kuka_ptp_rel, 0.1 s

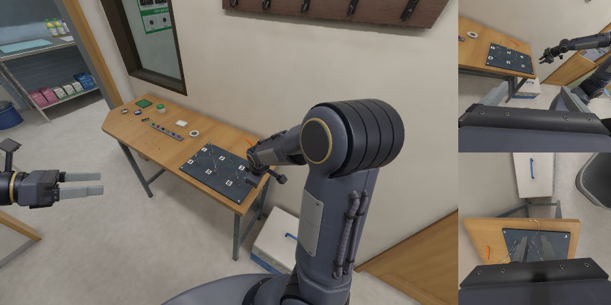R joints -34 28 -40 115 -22 28 153, 460 -246 956, 26 -14 -96, -64 71 -28, 26. L joints 26 5 0 100 43 85 96, 405 230 1181, 20 -87 -45, -80 -41 44, 110. Torso joints 540. Camera 51 -20 1558, 69 -19 -70, -26 -97 0

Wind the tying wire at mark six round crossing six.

R: PTP_REL {A1 0.71, A2 0.69, A3 0.26, A4 -0.10, A5 0.25, A6 -0.77, A7 -0.28}
